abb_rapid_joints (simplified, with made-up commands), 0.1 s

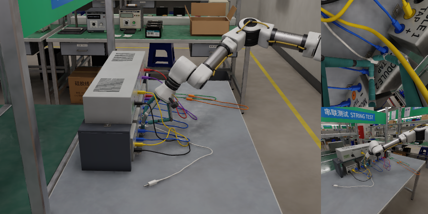R joints 111 28 -120 85 69 -49 68, 866 -133 821, 56 3 -83, 83 4 56, 12, tips 0 -16 168, 10 -5 195, -9 -6 194. Torso joints 222. Base. Camera 736 1152 1460, 4 -92 -40, -100 -4 0
MoveAbsJ [110.9,28.0,-119.5,85.1,68.7,-48.6,67.8], v10, fine, tool0;
g_MoveTo 12.4;
Set_thumb [0.0,-16.4,167.6];
Set_index [9.8,-4.9,195.3];
Set_middle [-8.8,-5.7,194.4];
Set_torso [222.2];
Set_base [0.0,0.0,0.0];

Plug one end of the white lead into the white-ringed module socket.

MoveAbsJ [111.0,28.8,-119.6,86.7,67.6,-48.9,69.1], v80, fine, tool0;
g_MoveTo 20.2;
Set_thumb [0.0,-16.2,167.8];
Set_index [-15.7,-5.8,185.7];
Set_middle [15.5,-5.1,185.3];
Set_base [0.2,0.0,0.0];
